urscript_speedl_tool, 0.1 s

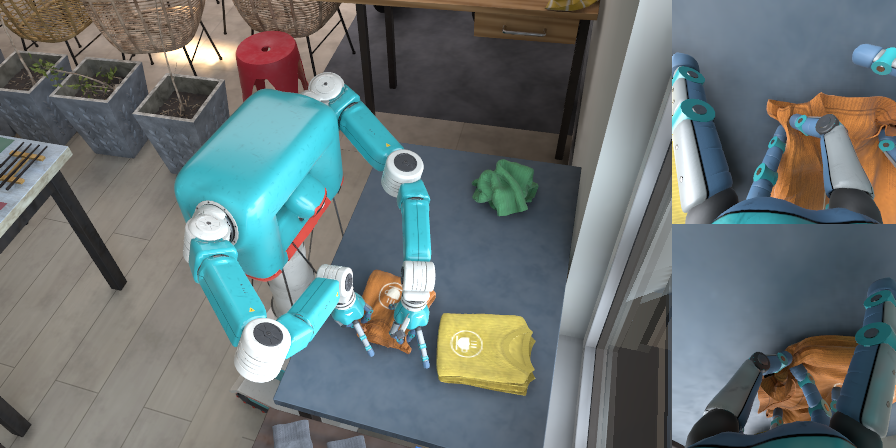R -107 1355 874, 14 99 6, 91 -15 38, 2, tips 0 3 120, 95 0 109, 0 19 120, -95 0 109. L 19 1354 827, -15 98 -14, -92 -19 -35, 4, tips 0 17 123, 96 0 109, 0 0 125, -96 0 108. Base. Camera 1369, -9 74 67, 99 12 0

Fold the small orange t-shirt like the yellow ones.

speedl(in_tool([0.000, 0.000, 0.000, 0.00, 0.00, 0.00]), a=5) # right
rq_move(255) # right
set_thumb([0.000, 0.015, -0.020]) # right
set_index([-0.012, 0.000, 0.012]) # right
set_middle([0.000, -0.028, -0.033]) # right
set_ring([0.009, 0.000, 0.009]) # right
speedl(in_tool([0.000, 0.000, 0.000, 0.00, 0.00, 0.00]), a=5) # left
rq_move(255) # left
set_thumb([0.000, -0.085, -0.077]) # left
set_index([-0.011, 0.000, 0.006]) # left
set_middle([0.000, 0.096, -0.149]) # left
set_ring([0.016, 0.000, 0.011]) # left
set_base([0.000, 0.000, 0.00])
